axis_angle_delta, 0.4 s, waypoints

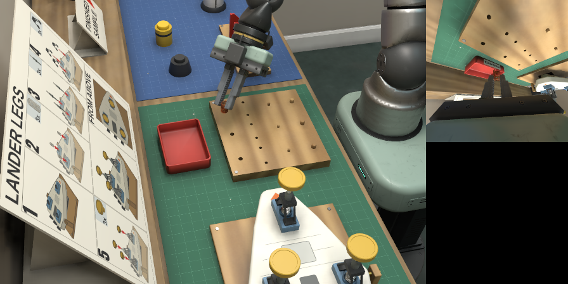R 446 36 90, 45 49 -74, -74 68 0, 13. Camera 641 798 796, -15 -67 -72, -98 21 1

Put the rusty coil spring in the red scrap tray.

position: 8.2 2.8 -0.2; rotation: 0.01 -0.06 -1.00 6.3; gripper: 0.0
